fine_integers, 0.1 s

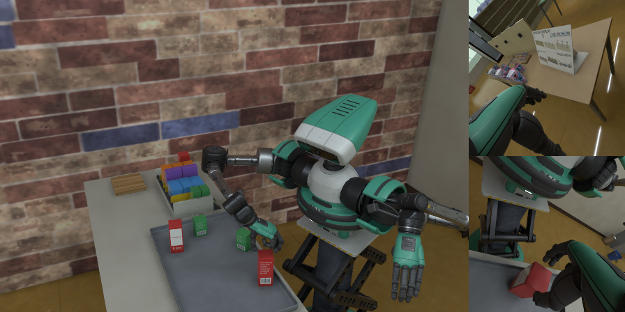R 360 -37 974, 0 0 -100, -77 64 0, 55, tips 15 12 125, 24 82 126, 7 82 126, -10 40 66, -22 40 60. L 299 402 1086, -1 1 -100, -87 -50 0, 96, tips 15 12 123, 21 -106 124, 4 -106 125, -13 -107 122, -28 -104 102. Base. Camera 1226 781 1914, -60 -67 -44, -75 67 0
35976,-3709,97364,13282,-28456,9,5524,1469,1185,12470,2397,8219,12580,668,8199,12567,-997,4010,6573,-2160,3952,5965,29936,40215,108574,-27149,15666,217,9600,1505,1201,12308,2108,-10567,12423,400,-10621,12530,-1253,-10690,12154,-2813,-10438,10222,0,0,0

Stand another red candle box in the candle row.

36114,-3447,95046,13380,-28365,121,6246,1478,864,12466,2394,8497,12574,666,8627,12567,-1001,4006,6560,-2134,3948,5922,29938,40198,108580,-27146,15664,221,9600,1504,1201,12308,2108,-10567,12423,400,-10621,12530,-1253,-10690,12154,-2813,-10437,10222,8,9,1
